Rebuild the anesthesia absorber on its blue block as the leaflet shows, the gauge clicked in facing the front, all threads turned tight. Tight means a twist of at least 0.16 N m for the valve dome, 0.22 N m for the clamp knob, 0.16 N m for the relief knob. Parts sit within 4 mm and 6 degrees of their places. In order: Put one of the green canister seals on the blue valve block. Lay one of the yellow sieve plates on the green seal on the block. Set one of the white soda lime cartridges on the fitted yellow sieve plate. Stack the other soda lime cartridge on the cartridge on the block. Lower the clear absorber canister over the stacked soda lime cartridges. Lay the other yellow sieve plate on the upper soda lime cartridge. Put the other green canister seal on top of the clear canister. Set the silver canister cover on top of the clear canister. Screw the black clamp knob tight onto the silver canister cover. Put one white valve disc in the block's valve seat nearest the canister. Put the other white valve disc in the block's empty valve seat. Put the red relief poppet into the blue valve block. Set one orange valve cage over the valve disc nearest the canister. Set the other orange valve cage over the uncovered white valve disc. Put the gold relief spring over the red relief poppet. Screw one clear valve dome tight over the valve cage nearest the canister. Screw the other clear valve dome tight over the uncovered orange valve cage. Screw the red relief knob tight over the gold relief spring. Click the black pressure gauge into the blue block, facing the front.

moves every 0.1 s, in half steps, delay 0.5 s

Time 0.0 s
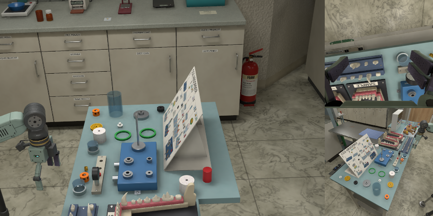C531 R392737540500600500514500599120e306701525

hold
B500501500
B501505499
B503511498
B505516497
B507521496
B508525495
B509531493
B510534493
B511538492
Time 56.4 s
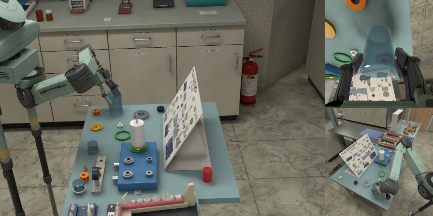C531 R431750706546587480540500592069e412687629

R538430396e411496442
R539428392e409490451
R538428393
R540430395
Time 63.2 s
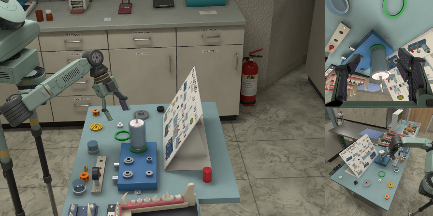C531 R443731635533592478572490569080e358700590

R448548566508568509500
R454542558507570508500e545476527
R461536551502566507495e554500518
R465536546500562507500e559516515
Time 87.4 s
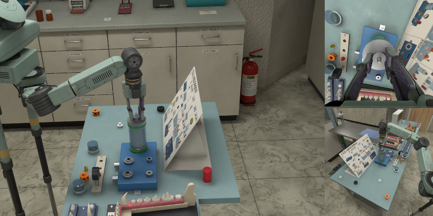C531 R465724617500600500596500528026e382695599

hold
hold
hold
R500490500
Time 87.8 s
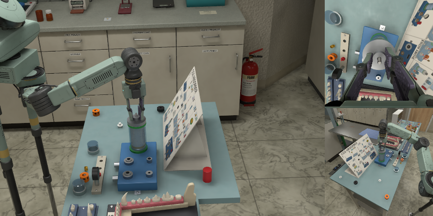C531 R465724617500600500596500528028e382695599

R500472500
R505460514500494500500
R510462540500484500500
R518482569500474500506
R525510597500466500500
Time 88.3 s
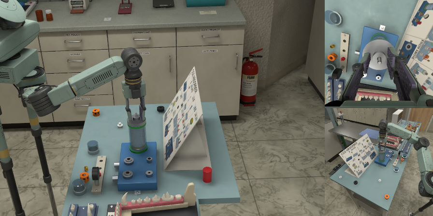C531 R465724617500600500596500528037e382695599

R528532609500466500500
R528544612500470500500
R528548609500470500500
R528550609502466501500
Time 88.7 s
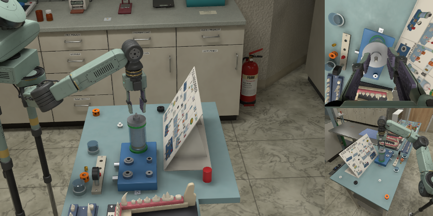C531 R466716623501600500594499535037e384692602

R528554609502462501505
R529556607500460500500
R528556606501462498500
R526556605501466498500
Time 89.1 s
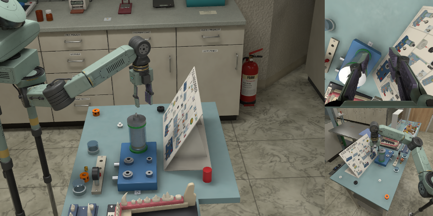C531 R472723645500600500583500556043e394693607

R526556605501466498500
R527558603500464500500
R526558602500460500506
R525560599501456498500
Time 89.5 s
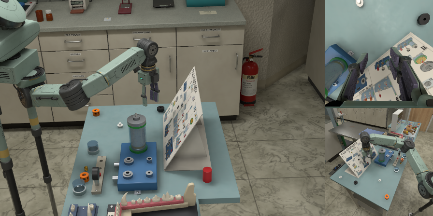C531 R478735668500600500565501576048e407698615

R522556587501462498500
R518550569501478498500
R513544552501490498500
R507534528501494498500
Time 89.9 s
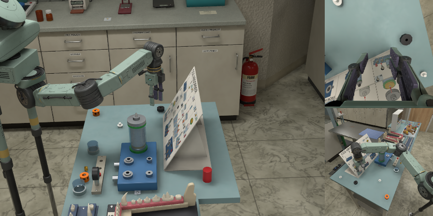C531 R483747690499600500543501590048e418704627

R503522512
hold
R500502500500500500500
hold
